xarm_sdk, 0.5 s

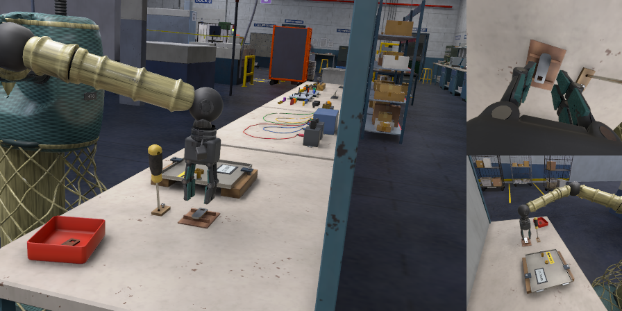R 892 -303 69, -1 -1 -100, -98 -22 1, 42. Camera 1506 -1291 466, -45 86 -24, 87 48 7
arm.set_servo_cartesian([892.0, -302.7, 69.3, 179.5, -0.3, -77.5])
arm.set_gripper_position(322)

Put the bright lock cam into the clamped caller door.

arm.set_servo_cartesian([891.2, -299.2, 49.2, 179.7, 0.0, -77.5])
